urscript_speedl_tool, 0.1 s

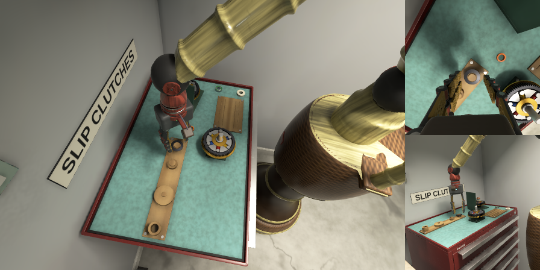R -44 553 309, 0 100 1, 86 0 51, 54. Camera 609, 7 85 52, 100 -8 0

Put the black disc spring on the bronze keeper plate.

speedl(in_tool([-0.005, -0.004, 0.048, 0.00, 0.00, 0.00]), a=5)
rq_move(151)
